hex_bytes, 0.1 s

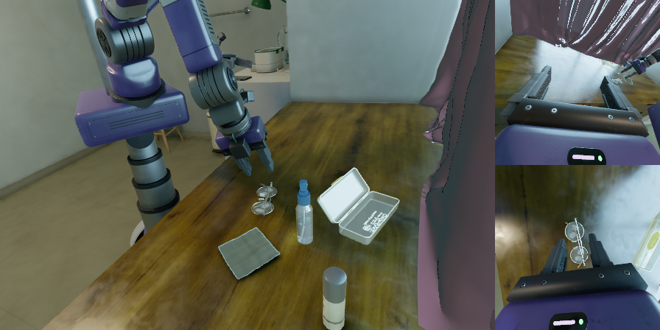R -10 305 583, 27 91 30, 95 -21 -23, 43. L -45 161 1173, 73 16 -66, -64 -18 -75, 94. Camera 1164, -5 45 89, 99 11 0

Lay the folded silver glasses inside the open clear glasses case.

7EA7EA8308037F77DF8B78007FF7FF800800800000
